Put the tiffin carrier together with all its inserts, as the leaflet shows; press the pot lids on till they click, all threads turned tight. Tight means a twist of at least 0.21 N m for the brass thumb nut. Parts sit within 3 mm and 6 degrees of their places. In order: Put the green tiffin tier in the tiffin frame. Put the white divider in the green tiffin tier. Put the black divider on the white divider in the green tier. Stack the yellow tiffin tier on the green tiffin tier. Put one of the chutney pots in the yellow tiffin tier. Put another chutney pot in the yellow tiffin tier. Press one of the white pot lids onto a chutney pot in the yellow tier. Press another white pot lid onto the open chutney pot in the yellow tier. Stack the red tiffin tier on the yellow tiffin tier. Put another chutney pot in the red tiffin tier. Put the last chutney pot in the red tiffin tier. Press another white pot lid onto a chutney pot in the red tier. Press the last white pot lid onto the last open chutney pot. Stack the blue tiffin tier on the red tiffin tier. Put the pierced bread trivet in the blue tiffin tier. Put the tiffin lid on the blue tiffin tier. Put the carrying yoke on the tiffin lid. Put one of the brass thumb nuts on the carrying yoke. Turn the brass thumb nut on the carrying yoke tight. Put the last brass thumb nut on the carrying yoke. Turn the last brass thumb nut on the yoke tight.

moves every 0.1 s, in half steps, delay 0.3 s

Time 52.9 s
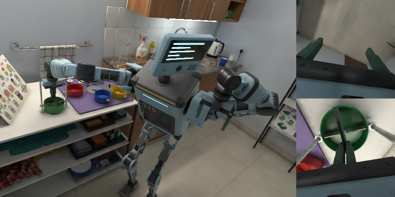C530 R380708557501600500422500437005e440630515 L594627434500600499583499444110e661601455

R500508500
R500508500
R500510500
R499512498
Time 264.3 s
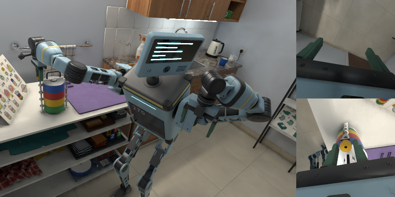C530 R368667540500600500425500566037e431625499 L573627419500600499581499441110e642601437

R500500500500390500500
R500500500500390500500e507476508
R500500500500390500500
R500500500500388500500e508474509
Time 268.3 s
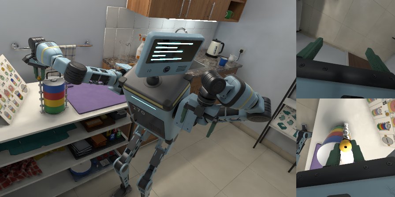C530 R368667540500600500405500530029e431626499 L573627419500600499581499441110e642601437

R499500498500610500500e494512501
R499500498500610500500
R499500498500606500500
R500500500500572500500
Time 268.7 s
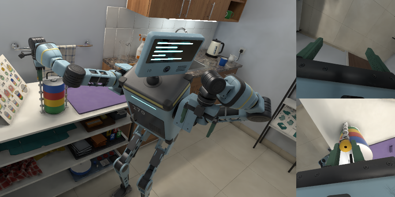C530 R368667540500600500469500595029e429630498 L573627419500600499581499441110e642601437

R500498500500528500500
hold
hold
R500498500500454500510e511458503
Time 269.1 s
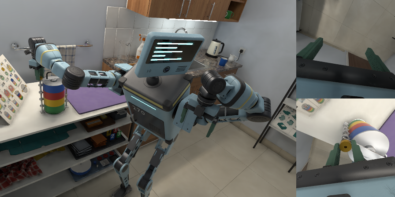C530 R368667540500600500521500598029e428633498 L573627419500600499581499441110e642601437

R499498498500408500508
R499500498500390500500e508472502
R498502501500390500500
R500500500500390500500e506478503
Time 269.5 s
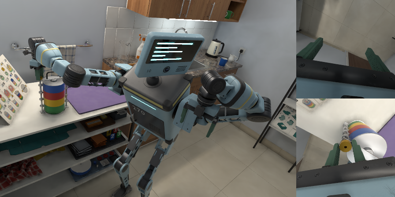C530 R368667540500600500487500599037e430627498 L573627419500600499581499441110e642601437

R501500502500390500500
R503498501500390500500e506480503
R500498500500390500500
R499500498500390500500e510472506
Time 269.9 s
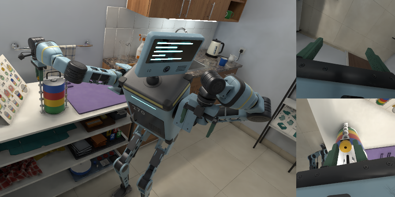C530 R367667540500600500424500566037e431624499 L573627419501600499581499441110e642601437

R500500500500390500500
R500500500500392500500
R500500500500394500500
R500500500500394500500
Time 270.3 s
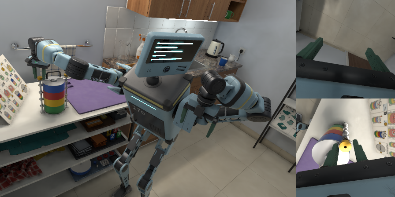C530 R367667540500600500401500488037e432619500 L573627419500600499581499441110e642601437

R500500500500390500500
R500500500500390500500e506476510
R500500500500390500500
R500500500500392500500e508470514
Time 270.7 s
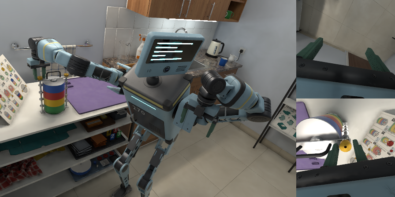C530 R368667540500600500440500420037e434616501 L573627419500600499581499441110e642601437

R500500500500390500500
R500500500500390500500e508468518
R500500500500390500500
R500498500500390500500e509468523
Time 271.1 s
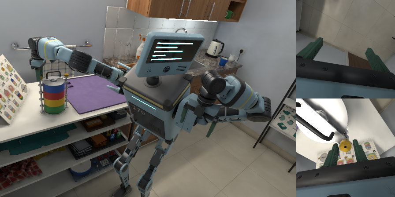C530 R368667540500600499520499402037e435610503 L573626419500600499581499441110e642601437

R500500500500390500500
R500500500500390500500e508468525
R500500500501390502500
R500498500500390500500e507468531
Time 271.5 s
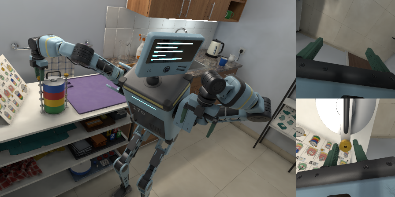C530 R368667540500600499591499458037e437602509 L573627419500600499581499441110e642601437

R500500500500400500463
R501500502500472500500e498514485
R501500502500554500500e489564439
R500500500500594500500
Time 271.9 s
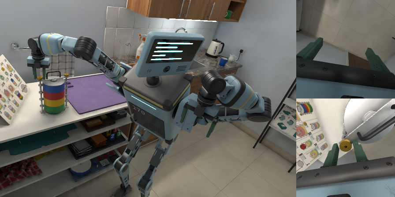C530 R368667540501600500596499529037e438597514 L573627419500600499581499441110e642601437

R499500498502604499500
R500500500500606500500
R500500500500606500500
R500500500502604499500e494528485
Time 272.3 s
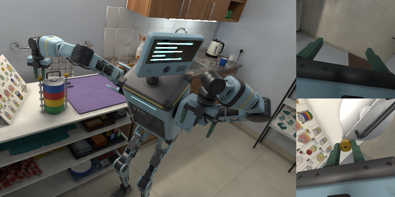C530 R368667540500600499598499482028e436606506 L573627419500600499581499441110e642601437

R500500500502604499500
R500500500500604500500
R500500500500602500500e494524490
R500500500500602500500e497512495
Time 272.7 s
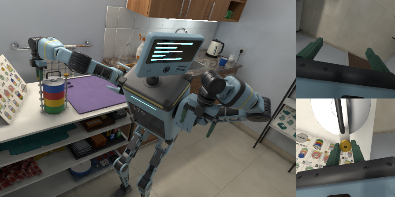C530 R368667540500600500564500423028e435611503 L573627419500600499581499441110e642601437

R500500500500604500500e498508497
R500500500500604500500
R500500500500604500500
R500500500500604500500e494522494
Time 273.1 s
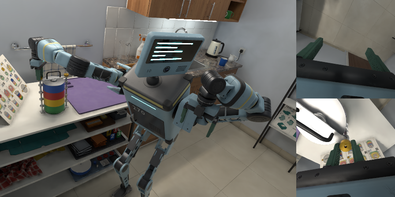C530 R368667540500600500491500400028e433616501 L573627419500600499581499441110e642601437

R500502500500604500500
R500502500500604500500e495518496
R500500500500604500500
R500502500500602500500
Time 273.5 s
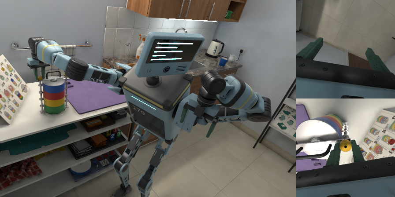C530 R368667540500600500423500436028e432621499 L573627419500600499581499441110e642601437

R500502500500602500500e496514498
R500502500500604500500
R500502500500604500500
R499502498500604500500e495516499
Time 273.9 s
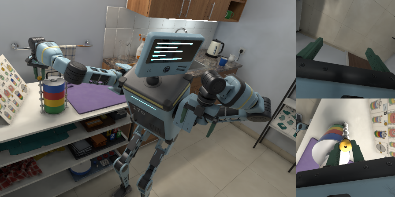C530 R368667540500600500400500508028e431625498 L573627419500600499581499441110e642601437

R499502498500606500500e499492503
R500502500500604500500e501492502
R500502500500604500500
R500502500500602500500e494510501
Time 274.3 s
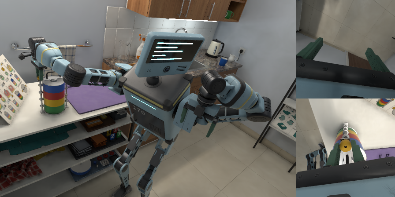C530 R368667540500600500444500583028e430628498 L573627419500600499581499441110e642601437

R500500500500598500500
R499500498500564500500
R499500498500524500500
hold
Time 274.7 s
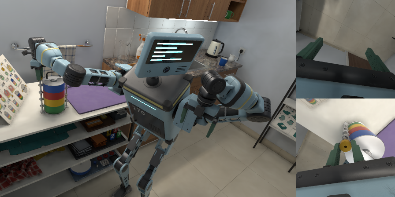C530 R368667540500600500517500599028e429630498 L573627419500600499581499441110e642601437

hold
R500500500500454500510
R500500500500408500509e504482502
R500500500500392500500
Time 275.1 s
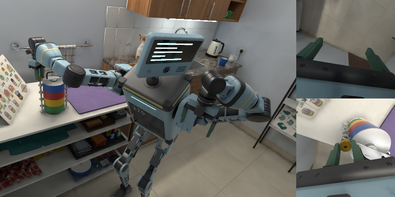C530 R368667540500600500527500596028e429630498 L573626419500600499581499441110e642601437

R500500500500388500500
R500500500500390500500e505482501
R500500500500392500500
R500500500500390500500e506478503
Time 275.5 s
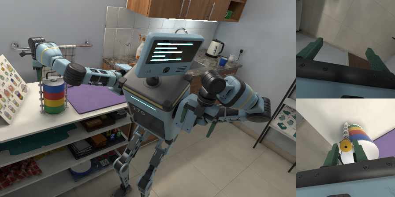C530 R368667540500600500463500593037e430628498 L573627419500600499581499441110e642601437

R500502500500388500500
R500498500500390500500e508476505
R500500500500390500500
R500500500500390500500e509474507
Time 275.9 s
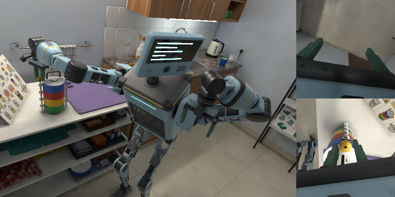C530 R368667540500600500406500535037e431624499 L573627419501600499581499441110e642601437

R502500499500390500500
R500498500500390500500
R500500500500390500500e506474510
R500500500500388500500
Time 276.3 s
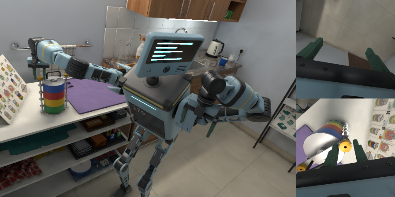C530 R368667540500600500411500454037e433619500 L573627419500600499581499441110e642601437

R500498500500390500500e507472512
R500500500500390500500
R500500500500390500500e507468517
R500500500500390500500
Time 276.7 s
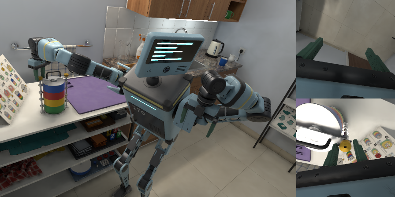C530 R368667540500600500485500401037e435612503 L573627419500600499581499441110e642601437

R500500500500390500500e508468521
R500500500500390500500
R500498500500390500500e507470524
R500500500500390500500
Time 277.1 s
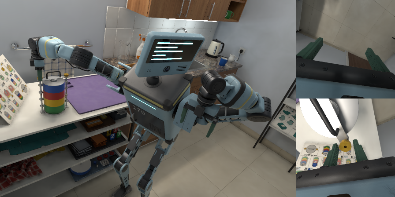C530 R368667540500600499555499416037e436607505 L573627419500600499581499441110e642601437

R500500500500390500500e507468528
R500500500500390500500
R500500500498406501463
R501500502500484500500e498520480
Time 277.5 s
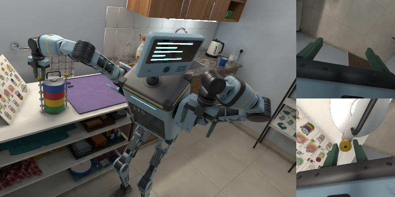C530 R368667540501600500599499484037e437600510 L573627419500600499581499441110e642601437

R501500502500564500500e489564439
R500500500503604501500
R500500500503612501500
R500500500500612500500
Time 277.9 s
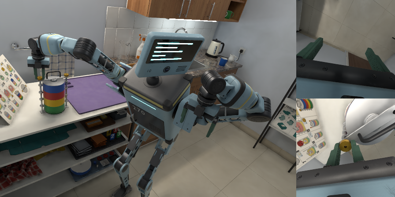C530 R368667540501600499598499520027e438598513 L573627419500600499581499441110e642601437

R500500500500612500500
R502500499500610500500e494528485
R502500499500610500500
R502500499500610500500e494524490
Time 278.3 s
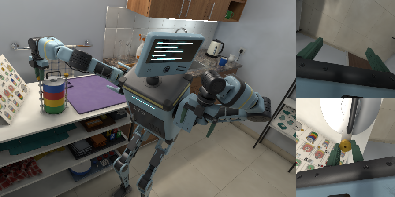C530 R367667540500600499581500441027e435609504 L573627419500600499581499441110e642601437

R502500499500610500500e496516493
R502500499500608500500e497512495
R502500499499606498500
R502500499499608498500e494522494
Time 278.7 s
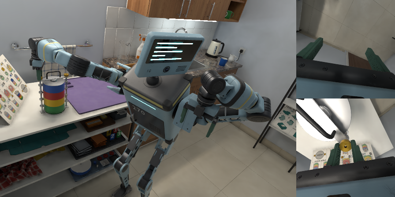C530 R367667540499600500500500400027e433616501 L573627419500600499581499441110e642601437

R502500499500610500500
R502500499499608498500
R502500499499610498500e492520498
R501500497500610500500
